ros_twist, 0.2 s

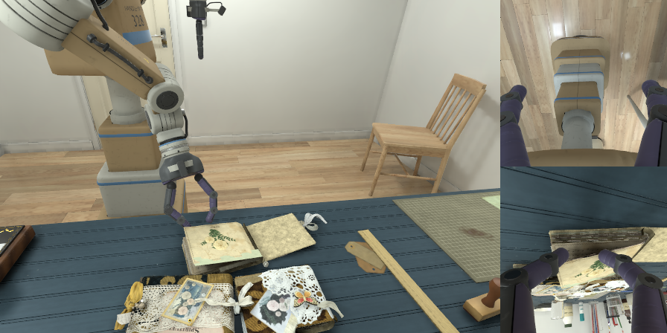R 256 -573 50, 25 -47 -85, 96 26 13, 33, tips 0 -25 146, 0 25 147. L 282 -36 329, 0 0 -100, 0 -100 0, 126, tips 0 75 146, 0 -74 147. Camera 284 -1035 447, 16 85 -50, 99 -16 3

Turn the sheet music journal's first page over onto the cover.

right_twist: {linear: {x: 0.011, y: -0.014, z: 0.026}, angular: {x: -0.19, y: 0.37, z: 0.62}}
right_gripper: {position: 0.033}
right_thumb: {thumb_x: 0.000, thumb_y: 0.000, thumb_z: 0.000}
right_index: {index_x: 0.000, index_y: 0.000, index_z: 0.000}
left_twist: {linear: {x: 0.000, y: 0.000, z: 0.000}, angular: {x: 0.00, y: 0.00, z: 0.00}}
left_gripper: {position: 0.126}
left_thumb: {thumb_x: 0.000, thumb_y: 0.000, thumb_z: 0.000}
left_index: {index_x: 0.000, index_y: 0.000, index_z: 0.000}
